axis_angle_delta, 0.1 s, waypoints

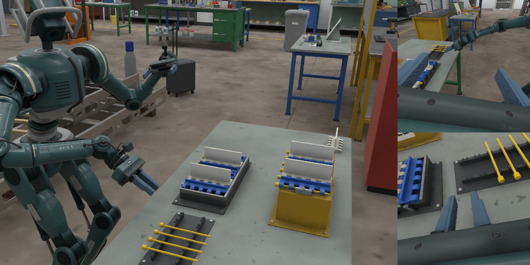R 596 -264 88, 85 0 -53, 0 -100 0, 23. L 374 248 319, 18 -98 -11, -96 -16 -22, 110. Base. Camera 1089 -1216 709, -31 87 -37, 94 35 2

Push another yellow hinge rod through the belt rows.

right position: 1.7 -4.7 0.0; rotation: 0.12 0.09 -0.99 0.9; gripper: 2.2
base: 0.0 0.0 0.0
